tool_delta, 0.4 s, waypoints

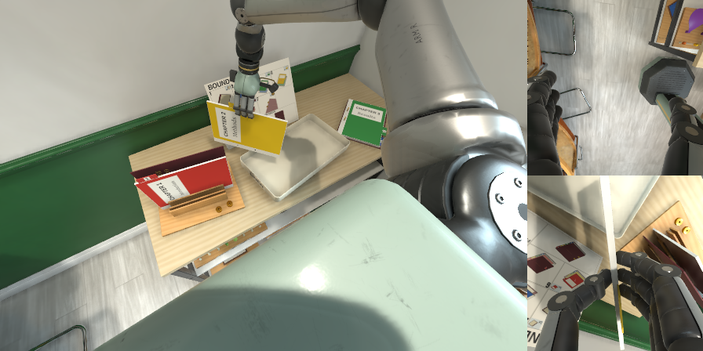R -59 481 558, -11 99 -6, -27 -9 -96, 1, tips 0 -10 144, 23 8 146, 0 8 147, -23 8 147. L -667 421 -89, 0 100 0, 85 0 52, 126, tips 0 76 145, 23 -74 147, 0 -74 147, -23 -74 147. Base. Head -32 58. Camera 1552, 0 85 52, 100 0 0

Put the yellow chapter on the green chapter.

R597437477493491561499t500525485i500487494m500485493r500486494 L500500500500500500500 B500500500 E501500
